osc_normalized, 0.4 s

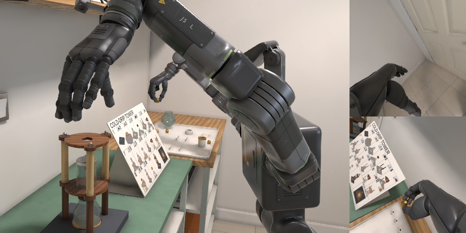R 403 -645 273, 4 0 -100, 93 35 4, 8, tips 14 34 124, 24 59 126, 6 56 125, -10 43 56, -22 42 51. L 519 479 468, 0 0 -100, -47 -88 0, 96, tips 15 12 123, 21 -106 124, 4 -106 125, -13 -107 122, -28 -104 102. Base. Camera 407 1069 597, -5 -97 -23, -100 4 6

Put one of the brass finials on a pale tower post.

[-0.031, 0.604, 0.092, 0.002, 0.005, 0.046, 1.00, 0.001, 0.006, 0.000, 0.000, 0.000, 0.000, 0.000, -0.006, -0.004, 0.000, 0.000, 0.000, 0.000, 0.000, 0.000, 0.000, 0.000, 0.000, 0.000, 0.000, 0.000, -1.00, 0.000, 0.000, 0.000, 0.000, 0.000, 0.000, 0.000, 0.000, 0.000, 0.000, 0.000, 0.000, 0.000, 0.000, 0.000, 0.000, 0.000, 0.000]
